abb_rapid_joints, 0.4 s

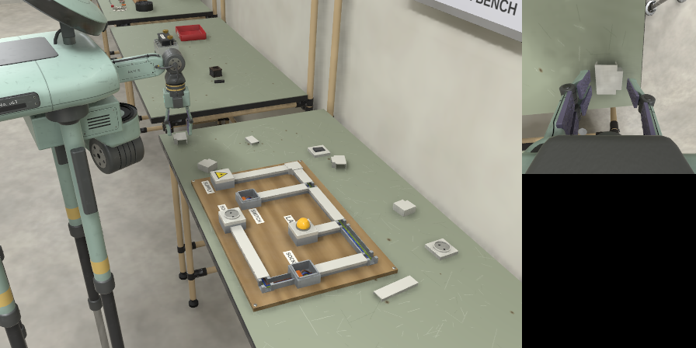R joints -105 99 79 118 -103 -95 93, 520 298 47, 0 0 -100, -96 29 0, 56. Torso joints 612. Base. Camera -81 -1289 876, 43 74 -52, 86 -50 0
MoveAbsJ [-105.4,98.9,79.3,117.9,-103.1,-95.3,92.9], vmax, fine, tool0;
g_MoveTo 56.2;
Set_torso [612.0];
Set_base [0.0,0.0,0.0];

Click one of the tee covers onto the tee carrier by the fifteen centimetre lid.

MoveAbsJ [-105.4,98.0,80.3,118.5,-101.5,-94.5,92.6], vmax, fine, tool0;
g_MoveTo 51.3;
Set_base [0.2,0.1,0.0];
